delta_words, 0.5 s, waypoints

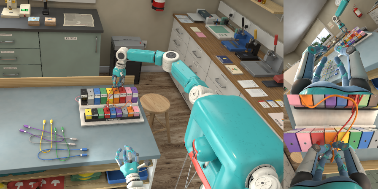R -36 969 1491, -8 100 -6, -86 -3 51, 3, tips 0 -8 122, 14 0 124, 0 8 123, -5 0 121. L 41 940 916, -30 -26 92, 95 1 31, 31, tips 0 22 123, 22 0 123, 0 -22 123, -21 0 123. Base. Camera 1123, 7 56 82, 99 -12 0

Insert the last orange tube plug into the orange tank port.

R left 2 close 3t500525481i462500468m500465468r531500471 L right 0 open 1t500500500i500500500m500500500r500500500 B500500500
